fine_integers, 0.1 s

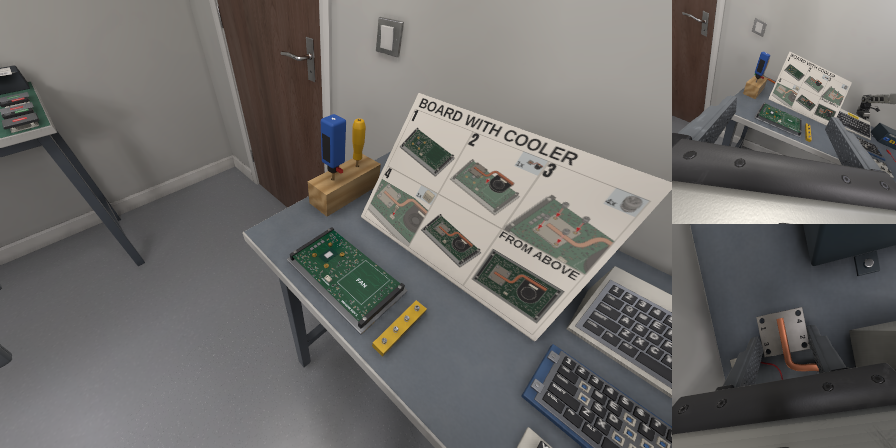R 141 -783 16, -37 -23 -90, -53 85 0, 55. L 291 266 269, 61 -79 -7, -77 -61 18, 110. Base. Head -10 45. Camera 120 -14 504, 70 -12 -71, -17 -98 0
14118,-78295,1561,7483,-25976,1698,5536,29106,26574,26858,17680,-6692,15057,11000,0,0,0,-1744,7861

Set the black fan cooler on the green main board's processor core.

14120,-78296,2311,7465,-25977,1687,4515,29107,26573,26858,17680,-6692,15057,11000,-21,0,0,-1762,7860
